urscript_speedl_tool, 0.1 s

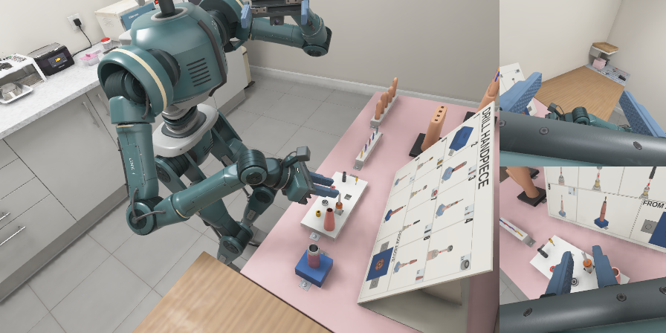R 106 552 498, 83 56 10, 13 0 -99, 28. L 17 198 652, -13 7 -99, -99 -6 13, 110. Base. Camera 1471, -11 67 74, 99 16 0

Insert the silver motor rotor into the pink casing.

speedl(in_tool([0.003, 0.000, 0.004, -0.03, -0.05, -0.01]), a=5) # right
rq_move(190) # right
speedl(in_tool([0.000, 0.000, 0.000, 0.00, 0.00, 0.00]), a=5) # left
rq_move(0) # left
set_base([0.000, 0.000, 0.00])
